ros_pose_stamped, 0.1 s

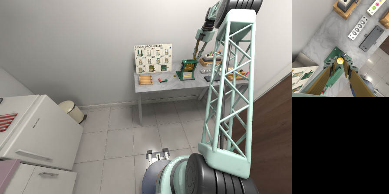R 977 -427 217, 0 0 -100, -86 -51 0, 26. Base. Camera 56 201 741, 64 -8 -76, -12 -99 0
pose: {position: {x: 0.9767, y: -0.4272, z: 0.2171}, orientation: {x: 0.869, y: -0.495, z: -0.002, w: 0.001}}
gripper: {position: 0.0263}
base: {forward: 0.0000, left: 0.0000, turn_left: 0.000}

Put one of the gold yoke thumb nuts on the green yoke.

pose: {position: {x: 0.9767, y: -0.4272, z: 0.2151}, orientation: {x: 0.767, y: -0.642, z: -0.002, w: 0.000}}
gripper: {position: 0.0176}
base: {forward: -0.0001, left: 0.0000, turn_left: 0.000}
